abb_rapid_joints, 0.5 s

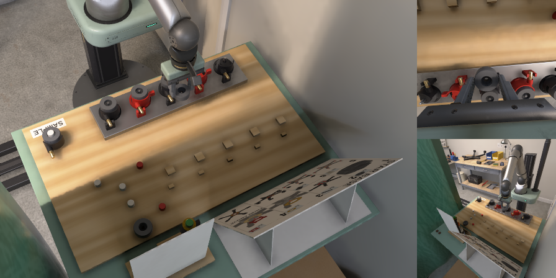R joints 14 22 22 104 -10 55 13, 527 31 911, 0 -1 -100, -1 -100 1, 48. Torso joints 422. Camera 1214 -358 1988, -41 30 -86, 49 87 7
MoveAbsJ [13.7,22.5,21.7,104.4,-10.4,55.0,12.8], vmax, fine, tool0;
g_MoveTo 48.1;
Set_torso [421.9];

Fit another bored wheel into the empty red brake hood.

MoveAbsJ [5.8,16.6,24.4,114.3,-8.9,51.1,23.6], vmax, fine, tool0;
g_MoveTo 36.2;
